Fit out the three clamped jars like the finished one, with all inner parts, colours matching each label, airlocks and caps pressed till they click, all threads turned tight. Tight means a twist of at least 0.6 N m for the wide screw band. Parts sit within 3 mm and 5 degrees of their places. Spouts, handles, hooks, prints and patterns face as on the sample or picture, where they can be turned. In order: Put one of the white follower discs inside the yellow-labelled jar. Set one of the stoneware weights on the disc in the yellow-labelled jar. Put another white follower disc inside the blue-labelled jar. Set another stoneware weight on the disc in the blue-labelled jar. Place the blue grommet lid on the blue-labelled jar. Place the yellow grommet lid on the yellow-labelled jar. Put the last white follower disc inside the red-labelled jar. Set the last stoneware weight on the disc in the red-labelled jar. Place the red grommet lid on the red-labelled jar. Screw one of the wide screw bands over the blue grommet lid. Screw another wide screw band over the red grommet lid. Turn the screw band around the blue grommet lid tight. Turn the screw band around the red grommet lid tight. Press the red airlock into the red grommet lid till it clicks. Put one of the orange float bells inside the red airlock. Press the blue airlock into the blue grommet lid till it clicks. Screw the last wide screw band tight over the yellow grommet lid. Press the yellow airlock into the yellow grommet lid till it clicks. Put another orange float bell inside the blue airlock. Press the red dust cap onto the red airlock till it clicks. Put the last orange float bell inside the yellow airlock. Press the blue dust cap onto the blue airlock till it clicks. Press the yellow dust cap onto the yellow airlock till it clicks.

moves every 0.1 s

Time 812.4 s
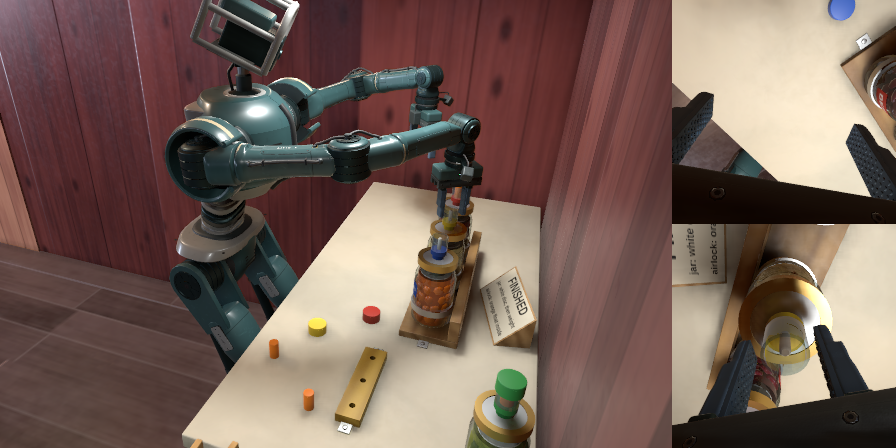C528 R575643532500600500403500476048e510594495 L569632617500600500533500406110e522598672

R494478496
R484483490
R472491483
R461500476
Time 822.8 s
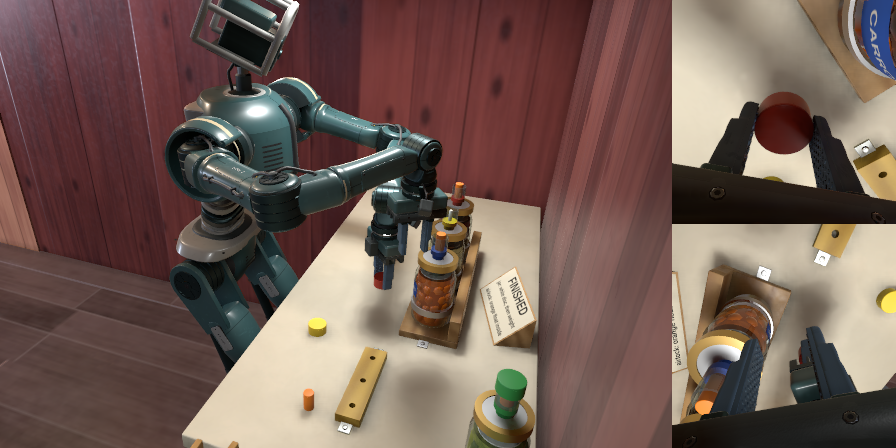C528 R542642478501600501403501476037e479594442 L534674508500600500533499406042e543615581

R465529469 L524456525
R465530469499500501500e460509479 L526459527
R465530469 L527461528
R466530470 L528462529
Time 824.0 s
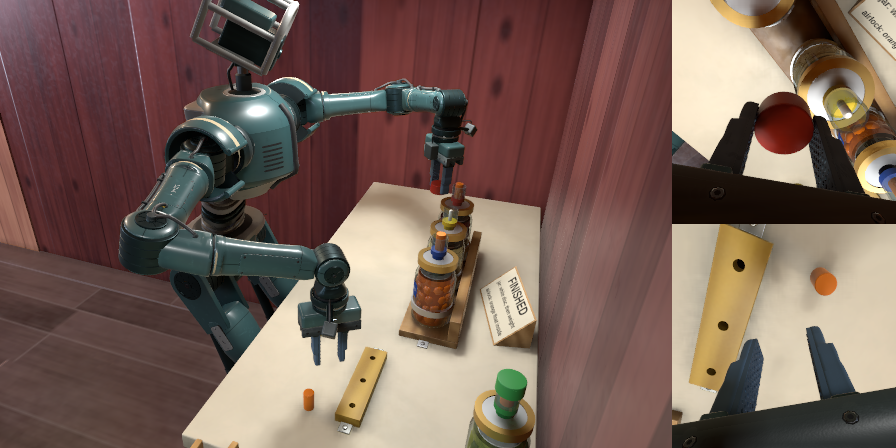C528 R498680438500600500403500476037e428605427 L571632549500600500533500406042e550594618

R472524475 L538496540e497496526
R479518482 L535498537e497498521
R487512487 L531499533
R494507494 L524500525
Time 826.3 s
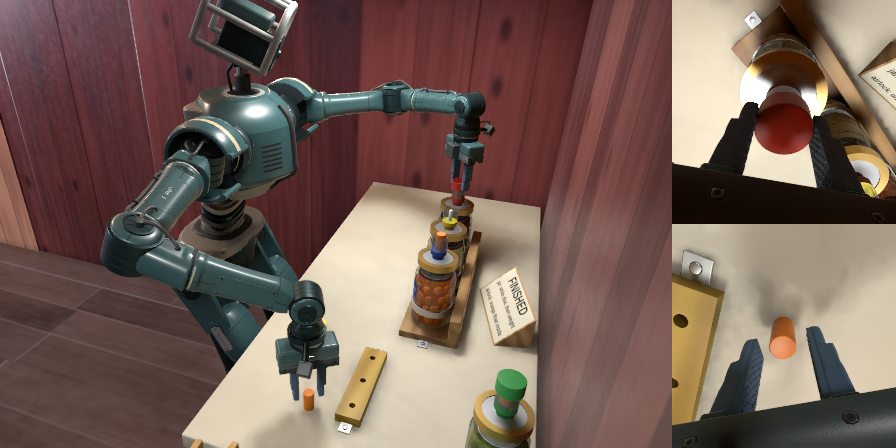C528 R490692431500600500403500477037e422606428 L588639567501600500533500406042e548598630

L500522500
R502501500
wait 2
L500514500
L500506500
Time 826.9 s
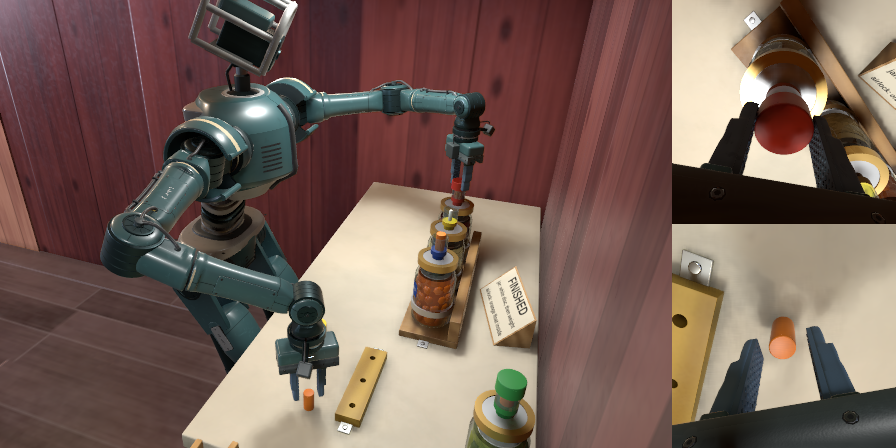C528 R490692431500600500403500477037e422607428 L588639567501600500533500406042e548598630

L500501500
L500498500
L500497500
hold
hold
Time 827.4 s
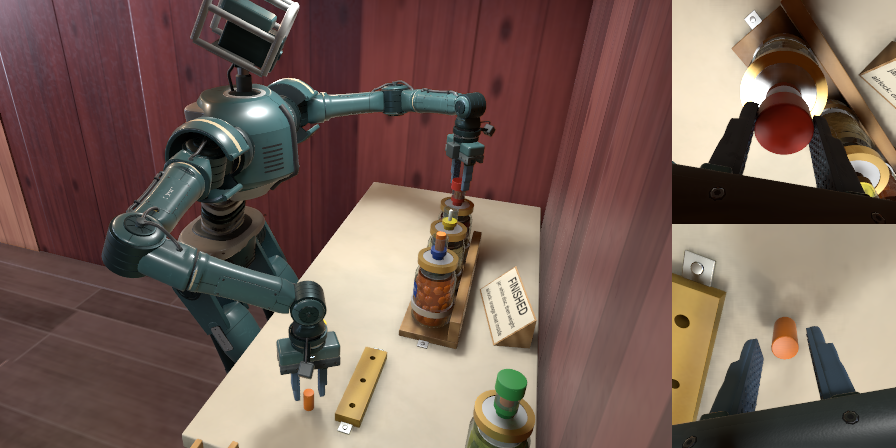C528 R490692431500600500403500477037e422607428 L588639567501600500533500406042e548598630

R500500500500500500480 L500497500500499501519
hold
L500498500501499501500
hold
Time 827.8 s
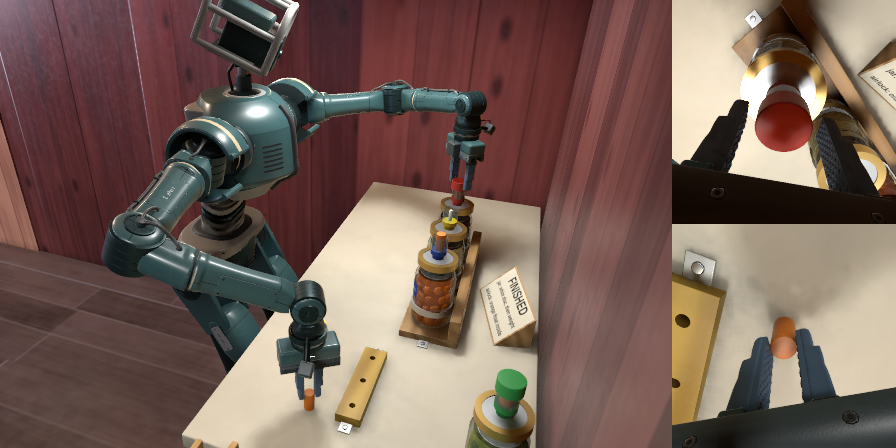C528 R490692431500600500403500477021e422607428 L588638567500600500534500406061e548598630

hold
L499499500
L499493500
R500500500 L500486500500501500500
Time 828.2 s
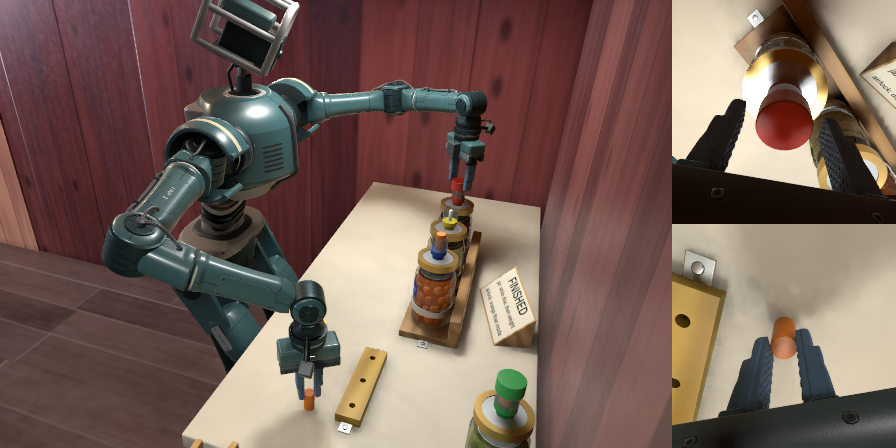C528 R490692431500600500403500477020e422607428 L587637567500600501534501406061e548597630

R500493500 L503483505e498489503
R501485501 L505485512
R506479507 L509490525
R512477515 L512498534
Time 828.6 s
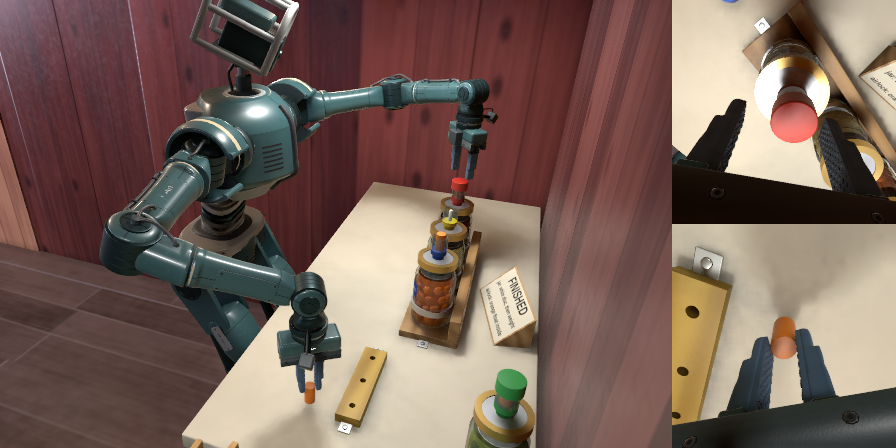C528 R491687432500600500403500477020e421606428 L589631572500600501533501406061e547594632

R520475524 L513509538
R527472530 L512520535
R530472534 L511533530
R531472535e535495498 L509543525
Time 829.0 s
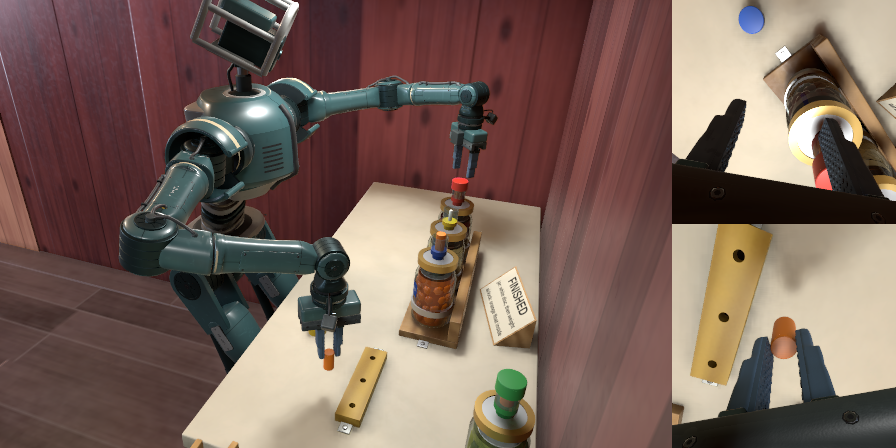C528 R502675444500600500403500477020e430605427 L594639587500600500533500406061e544598642

R530473536e538493500 L507549521
R530473535 L506550519
R531473535 L506550518
R531473535 L506549518
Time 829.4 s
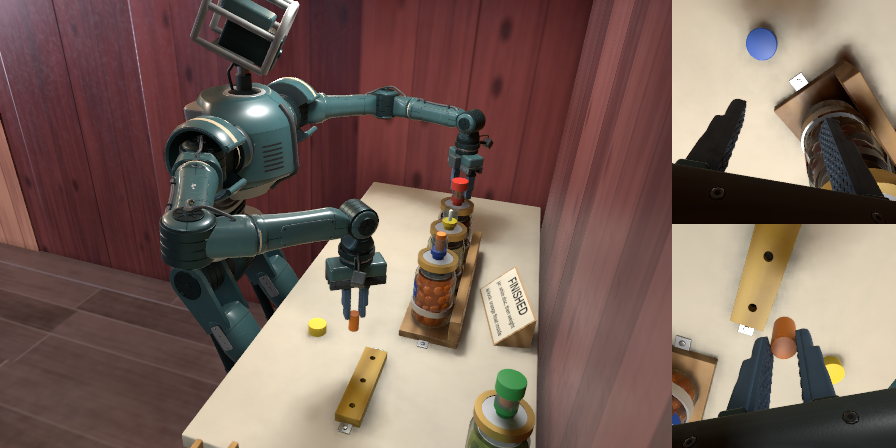C528 R514664459500600500403500477020e446603428 L597660596500600501533501406061e542606647

R531472536 L506549518e496516505
R531472536 L506549518e497513503
R531472535 L506544517
R530473535e542486519 L505538515
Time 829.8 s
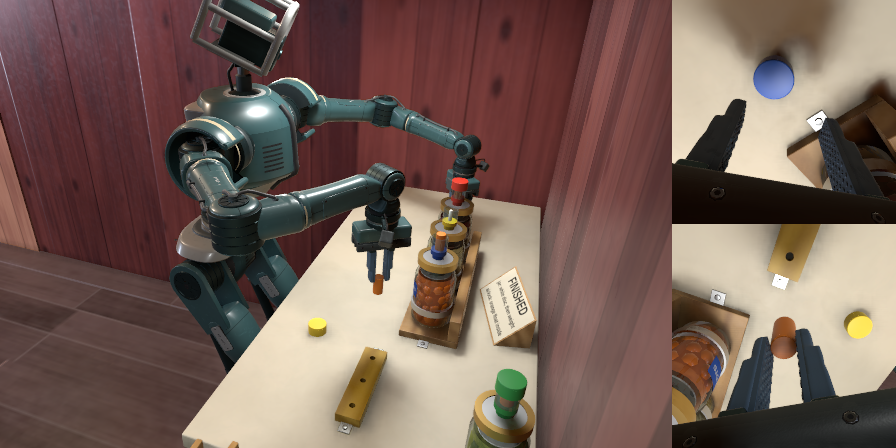C528 R527652475500600500403500477020e465599434 L600680603500600501533501406061e541613648

R530473536e541484522 L504529510
R530473535 L502519506
R531473535 L501510503
R531475536501499500500
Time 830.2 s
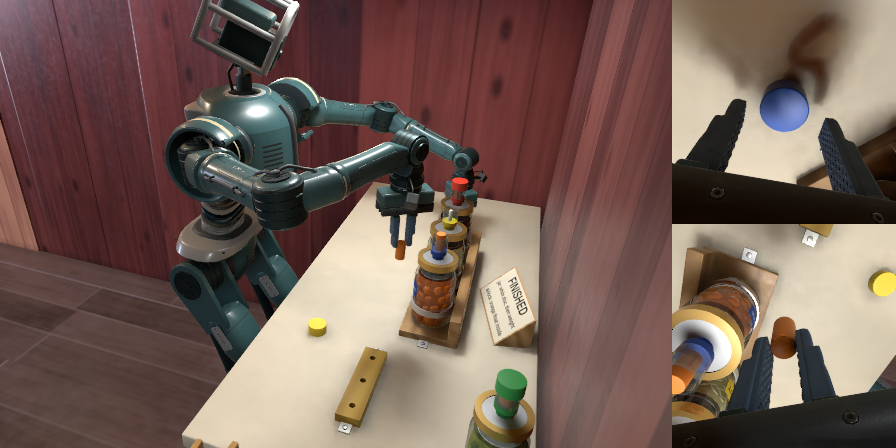C528 R540640490500600500403500477020e481593444 L601690607500600501533501406061e540616647

R533478537
R534482538
R534486539
R535489541
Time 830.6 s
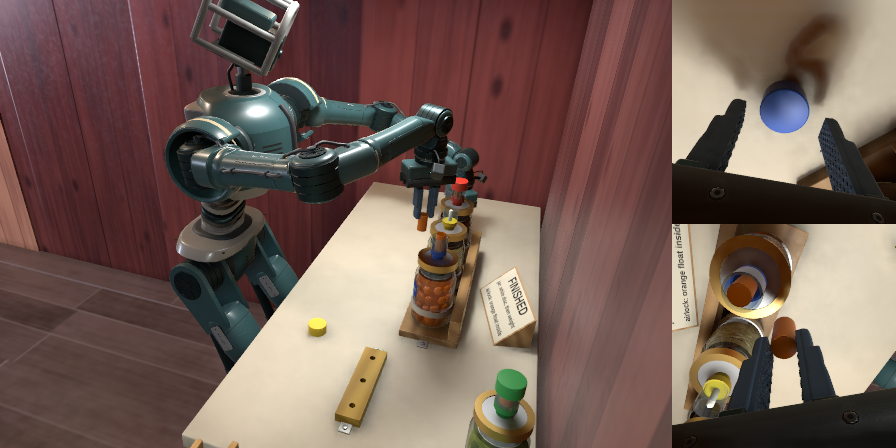C528 R554632507499600500403499476020e496588461 L601690607500600501533501406061e540616647

R535490541
R535491540
R533494536
R529497532
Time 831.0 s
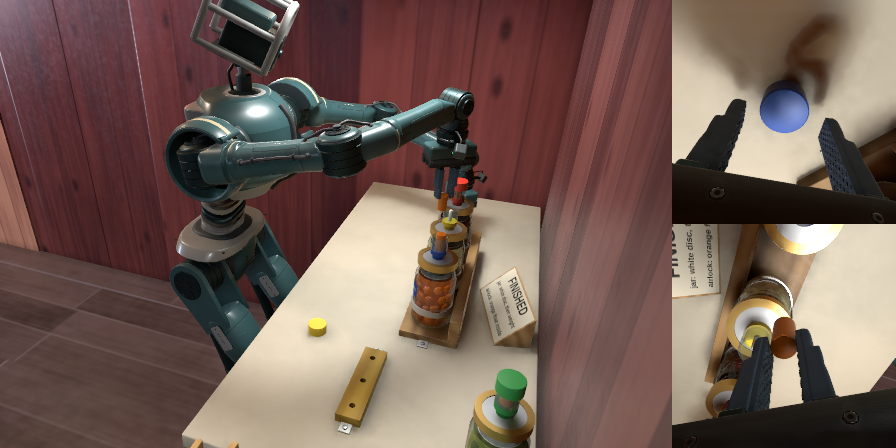C528 R568628524499600500403499476020e506585484 L601690607500600501533501406061e540616647

R522501523
R515503515
R508503507
hold
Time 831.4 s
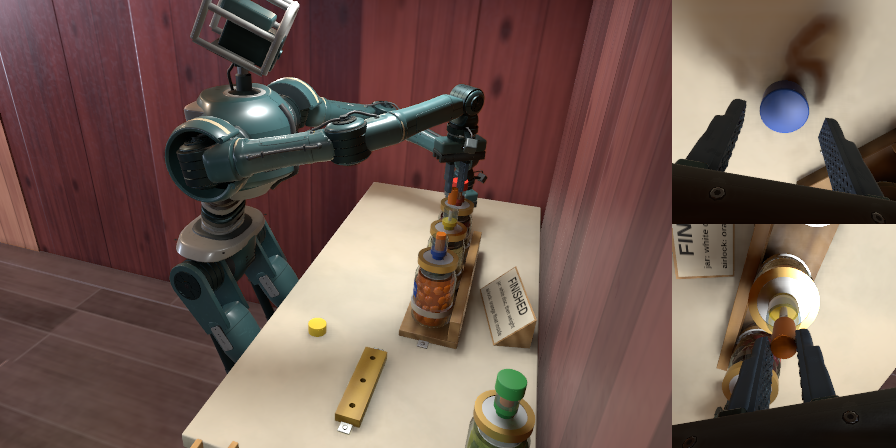C528 R575628532500600500403500476020e509586498 L601690607500600501533501406061e540616647

hold
hold
hold
R500505500 L500506500499501500500
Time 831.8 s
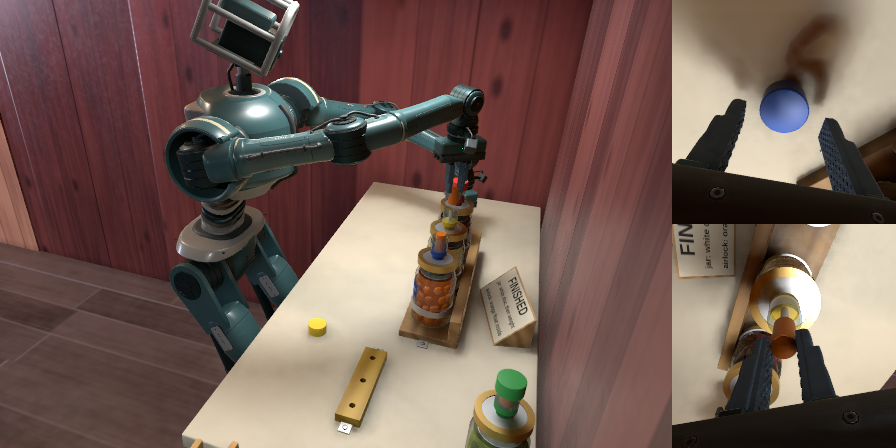C528 R575629532500600500403500476020e509586498 L601690607500600501533501406061e540616647

R500511500499500499500 L500512499
R500516500 L500516499500500500500
R500518500 L500515500
R500518500 L500512501
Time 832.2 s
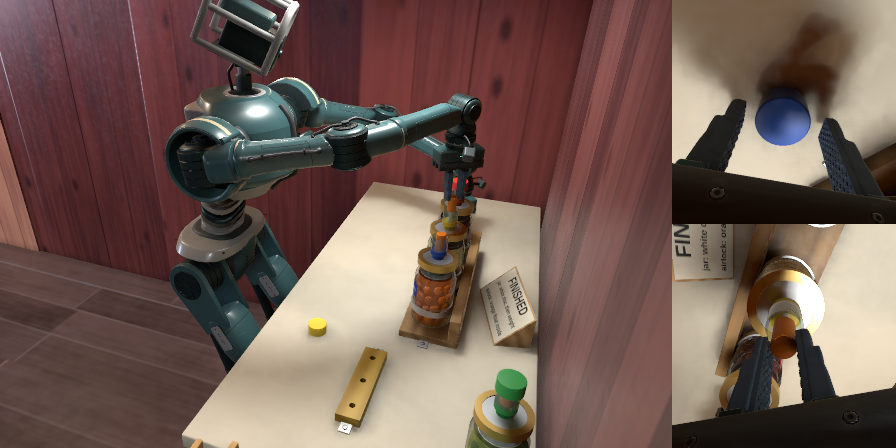C528 R575635532501600499403501476020e509589496 L601696607500600500533500406061e540619646

R500517500 L500507500
R500513500 L499504500
R500507500
R500503500
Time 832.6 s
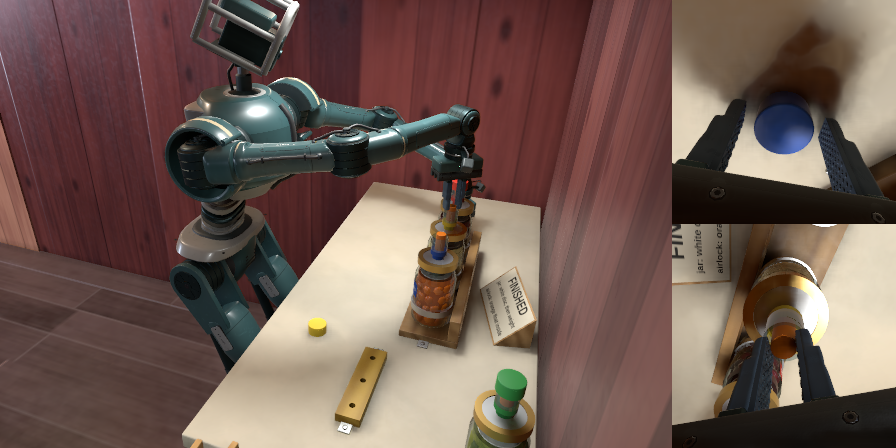C528 R575640532501600499403501476020e509591495 L601698607500600500533500406061e540620646

hold
hold
R500500500500500500540 L501500500500499500472
hold
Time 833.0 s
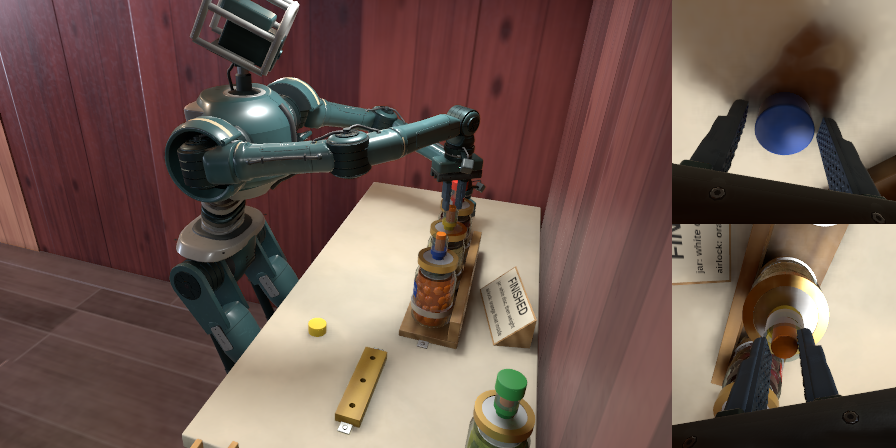C528 R575640532501600499403501476027e509592495 L601698607500600500534500406053e540620646

hold
R500499500
R500493500
R498486499 L500498500
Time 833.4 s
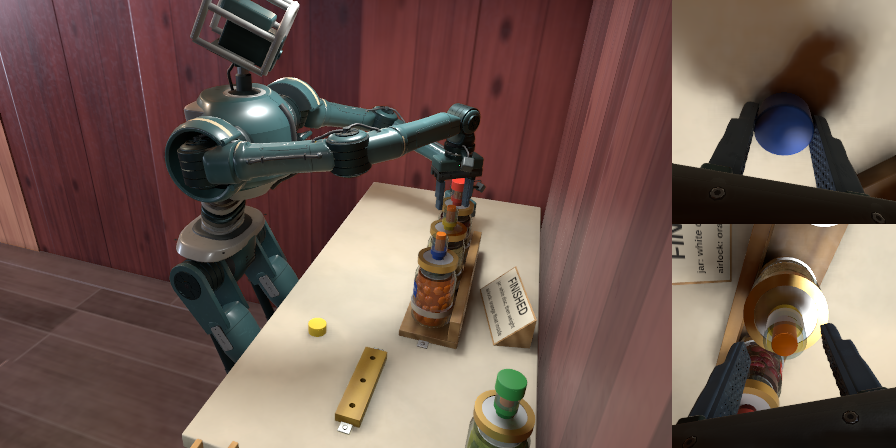C528 R575638532501600499403501476060e509591495 L601698607500600500534500406042e540620645

R490485495 L499491500
R480489490 L499482499500501500500
R468495483 L498470494
R460501479 L496460489
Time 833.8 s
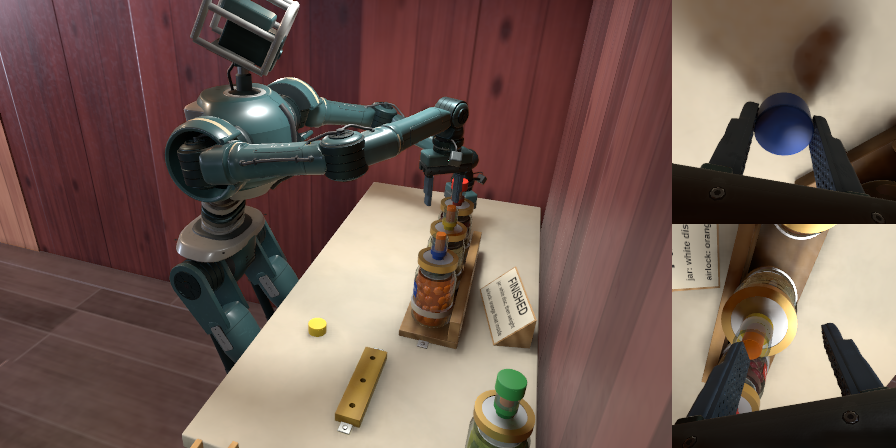C528 R565635526501600499403501476060e507588483 L600688605500600500533500406042e540617647

R456511477 L494452484
R455521478 L493448482
R457528478 L493447481e504478498
R460531479 L493447480
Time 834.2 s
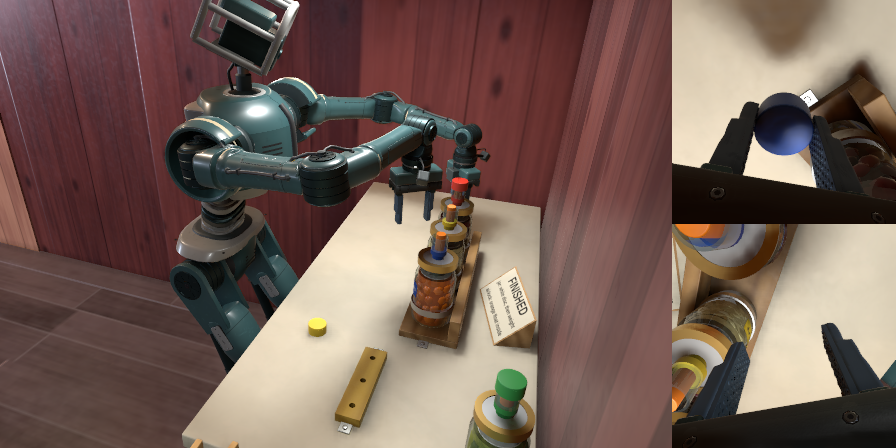C528 R547644517502600499403501476060e498592463 L597666597500600500533500406042e541609648

R461534480 L492446479
R461535481 L492447479
R462534481 L493448479
R462534480500501501500 L493449478
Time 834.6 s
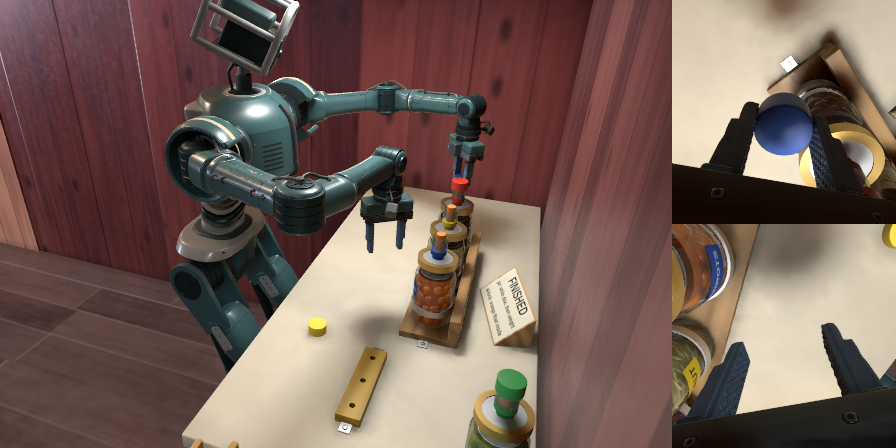C528 R530658508501600500403501476060e487599449 L594643589500600500533500406042e543601644

R461533480 L490455474e507479481
R461533480500500501500 L488463468e506481479
R462533480 L485476459e508487472
R462534480 L482488451e508493468
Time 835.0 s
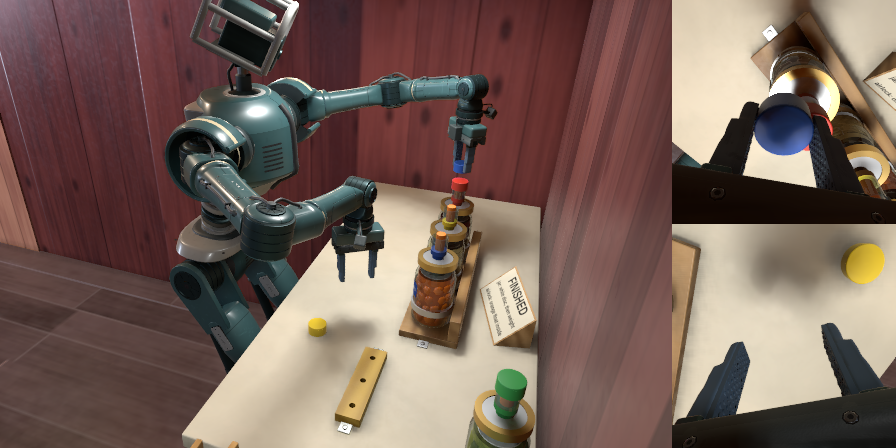C528 R514672499500600500403500477060e474606439 L589630573500600500533500406042e547594635

R462533481 L480496447e507497466
R462533481 L479499446e506498463
R465530482 L479501446e504497461
R470527484 L480502447e502496458
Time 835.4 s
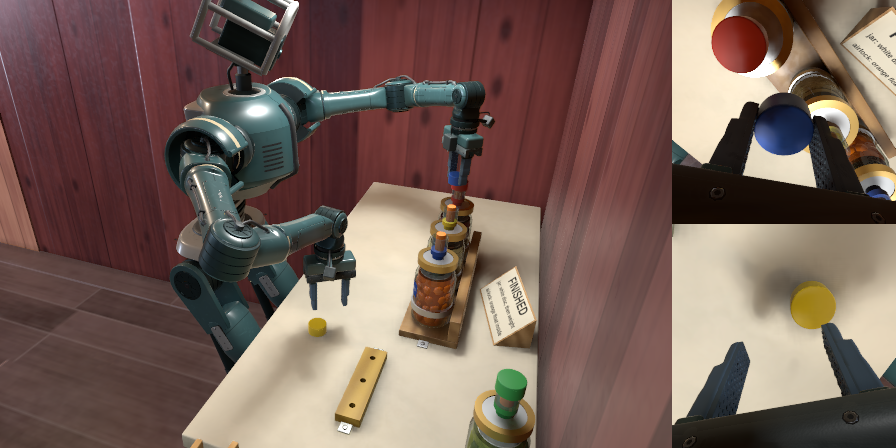C528 R499686491500600500403500477060e459611432 L580629550500600501533501406042e550592619

R478520488 L480502447
R485514492 L480502446
R492507496 L480503446
L480502446
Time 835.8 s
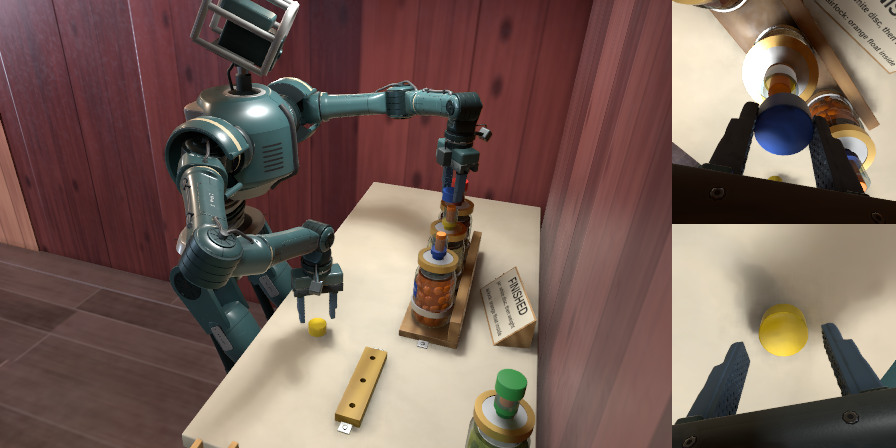C528 R493691488500600500403500476060e451613430 L572630527499600501533501406042e549591599

L480502447
L480502448499500499500e482495452
L482502451e479495453
L484501456e476497457
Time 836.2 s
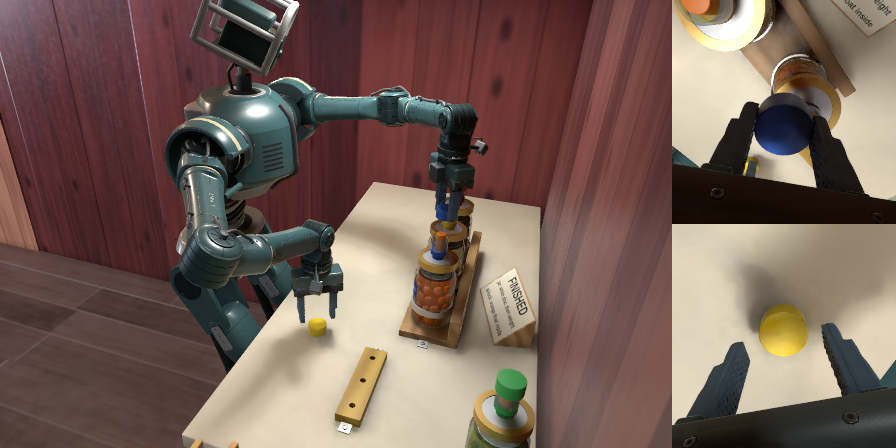C528 R493691488500600500403500477060e451613430 L564631505500600500533500406042e541590577

L488502467
L492502478
L496501489
hold
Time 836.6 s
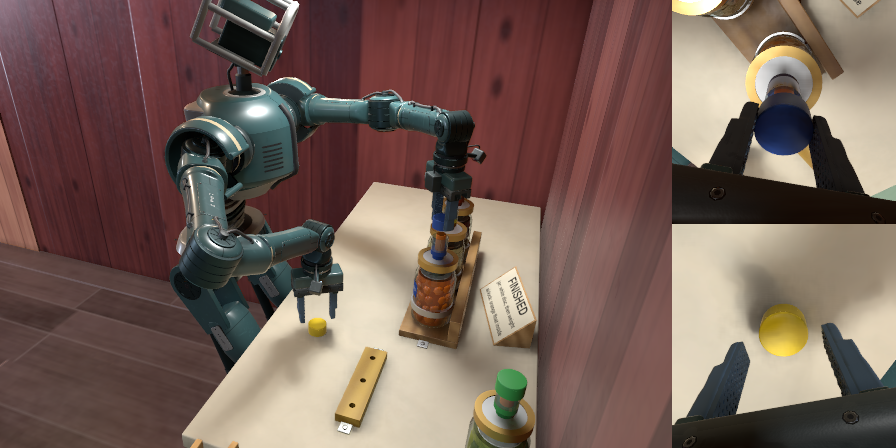C528 R493691488500600500403500477060e451613430 L561632497500600500533500406042e535590566

hold
hold
hold
R500507500 L500509501
R501513500 L500517501500500501500
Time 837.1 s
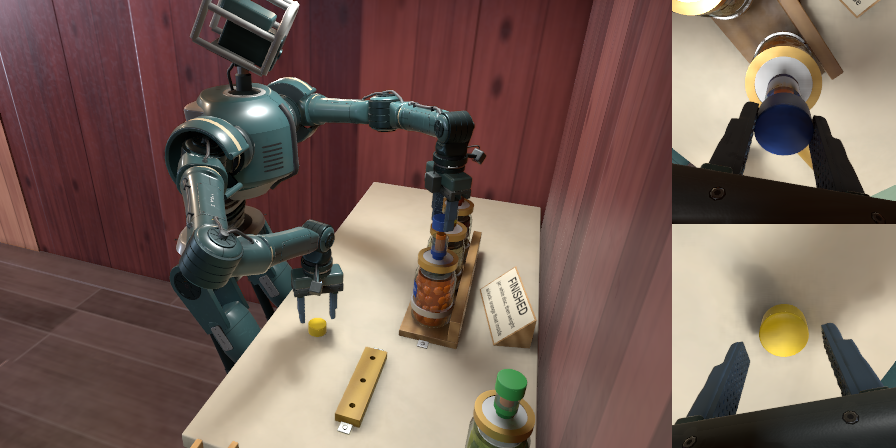C528 R493692488500600500403500477060e452614430 L561633497500600500533500406042e535591567

R501515500 L500518500
R500514500 L500512500
R499511501 L500508500
R500508500e503501501 L500507500
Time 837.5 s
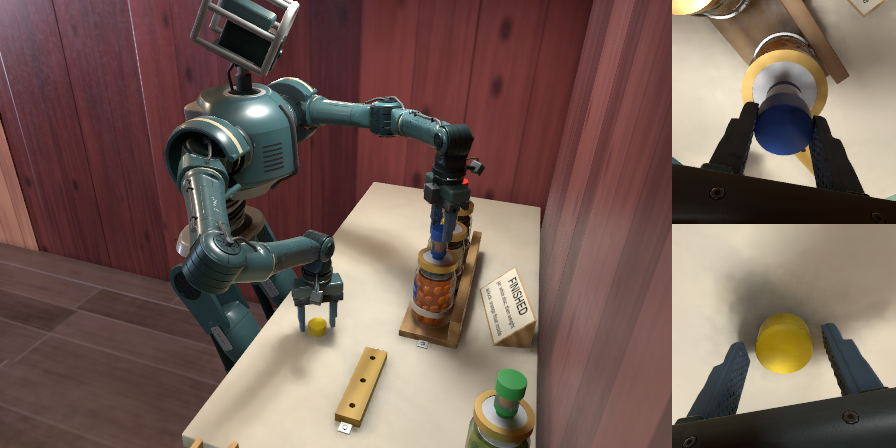C528 R493698488500600500403500477060e453616431 L561639497499600500533500406042e536594567

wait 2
R500500500
hold
L500504500
L500507500
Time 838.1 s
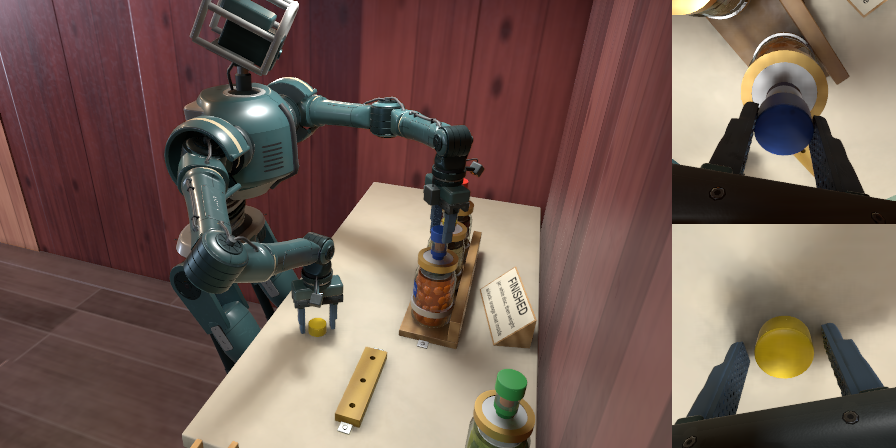C528 R493699488500600500403500477060e453616431 L561639497499600500533500406042e536594567

L500512500
L500516500
L500519500
L500520501
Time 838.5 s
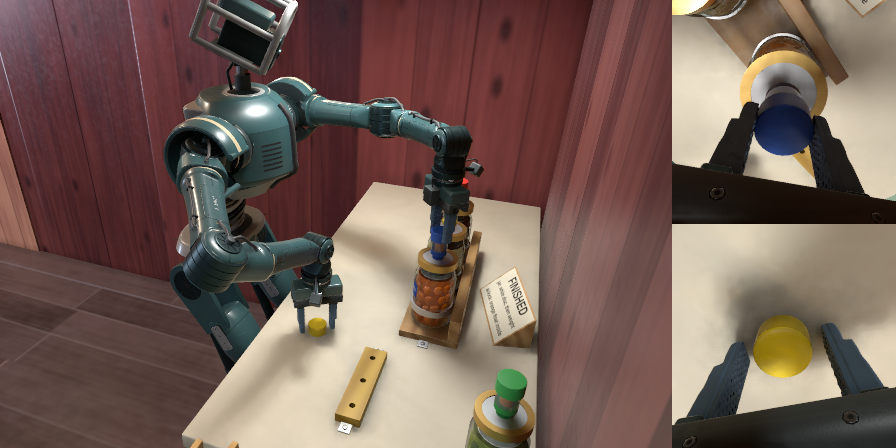C528 R493699488500600500403500477060e453616431 L561640497500600499533499406042e536595567

hold
hold
L500512501
L500506501
R501500500 L500501501
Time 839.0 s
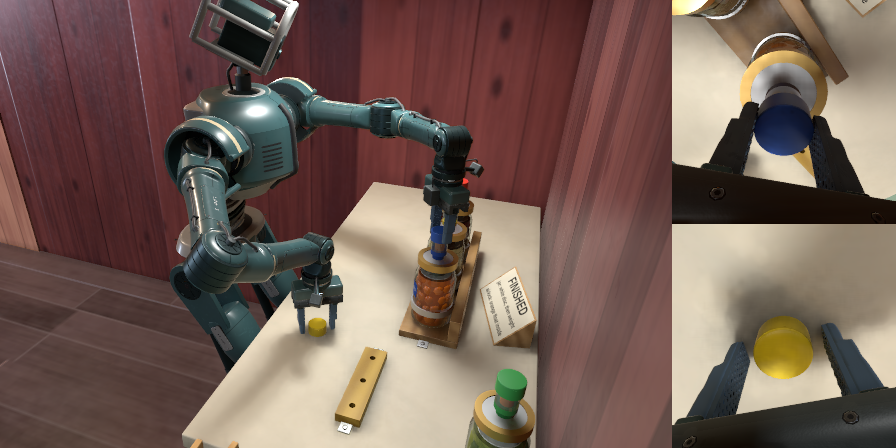C528 R493699488500600500403500477060e453616431 L561640497500600499533499406042e536595568

L500498501
L500497501
hold
hold
R500500500500500500473 L500497501501499501540
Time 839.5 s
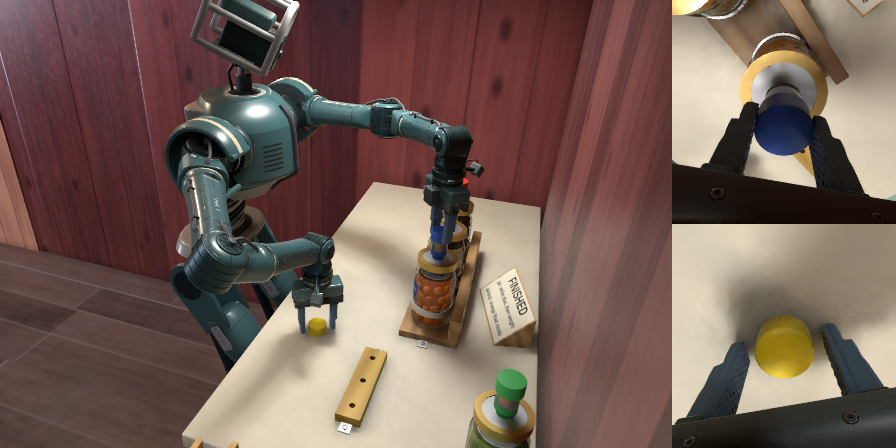C528 R493699488500600500403500477060e453616431 L561640497499600499533500406042e536595568

L500497501501498501540
L499498500500499500540
L499500499500500500540
L500501500500500500540
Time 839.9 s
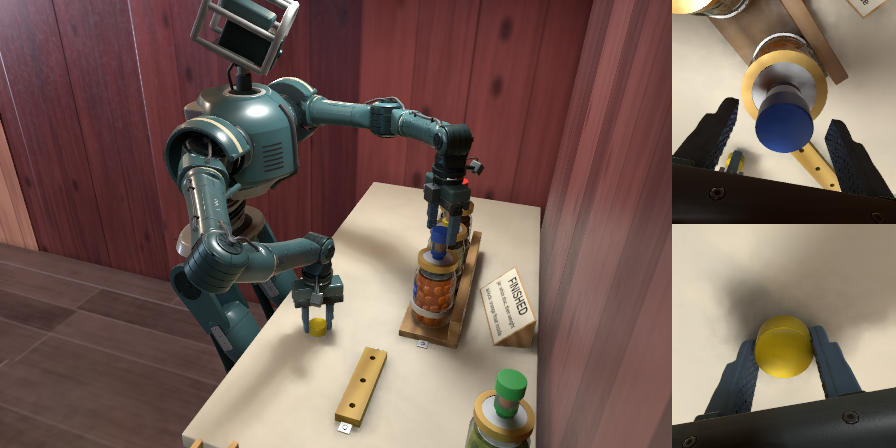C528 R493699488500600500403500477042e453616431 L561639497499600500534500406077e536594567

R500499500 L500499500500500500538
R500493500 L500493500500501500500
R501485501 L500486501
R508478504 L500483507
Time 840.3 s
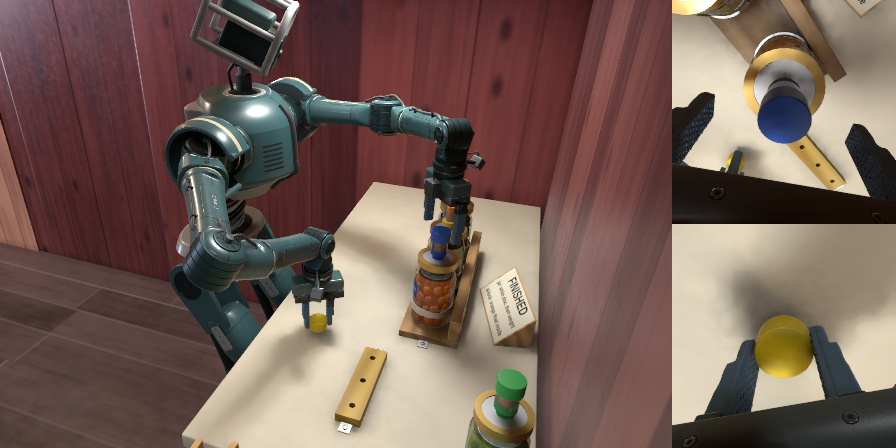C528 R494694489500600500403500477042e453615431 L561635497499600500533500406110e536593567

R516474508 L501484515e510490516
R527470514 L503489528e519492530
R534467518 L504493541e525497544
R537466520 L504498550e525502552
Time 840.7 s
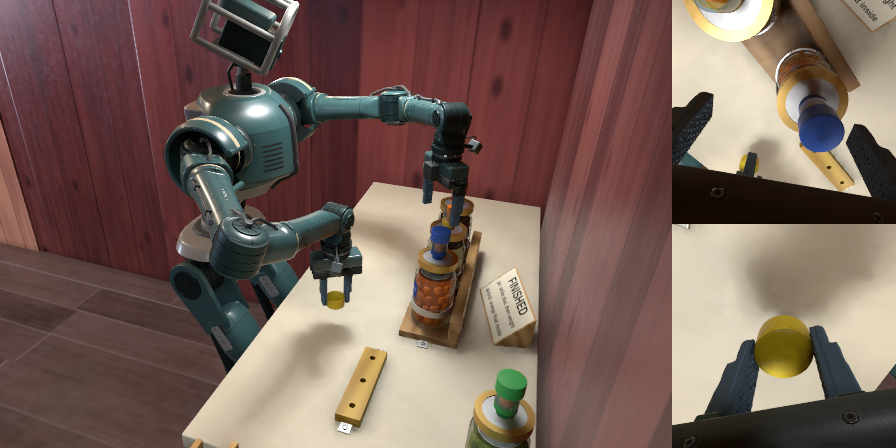C528 R506681495500600500403500477042e463611433 L562630511500600499533499406110e543590580

R538466520 L504499554
R538467519e535483517 L504501555
R539467519 L504501555501500501500
R539467520 L504502555
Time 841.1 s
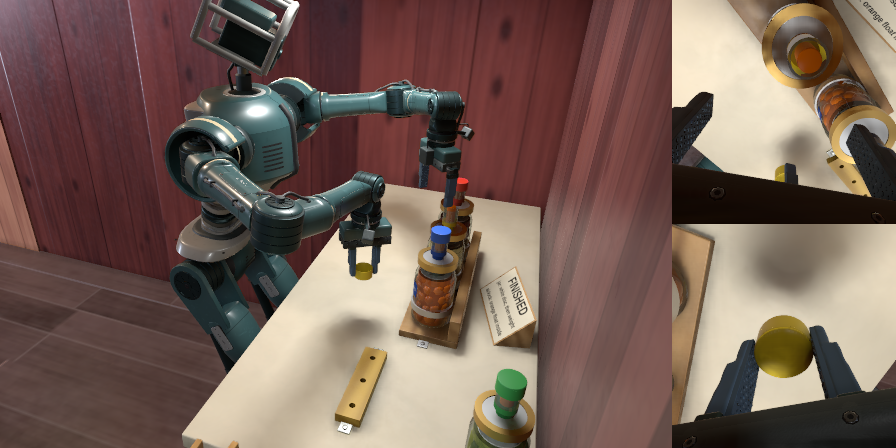C528 R522667504500600500403500477042e478604441 L564630534500600499533500406110e549592604

R538467520501500500500 L504502555
R538467520 L505501555
R538467519 L505501554e495502550
R539467519 L505501554
